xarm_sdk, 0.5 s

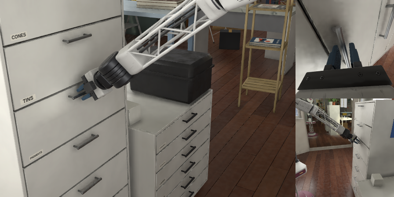R 618 644 298, 58 56 -59, -42 -41 -81, 24. Camera -661 698 791, 90 -20 -38, -22 -97 -1
arm.set_servo_cartesian([617.5, 643.8, 298.1, -126.0, -0.1, -45.8])
arm.set_gripper_position(218)

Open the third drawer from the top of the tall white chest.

arm.set_servo_cartesian([617.6, 643.5, 297.6, -126.0, -0.1, -45.8])
arm.set_gripper_position(1)
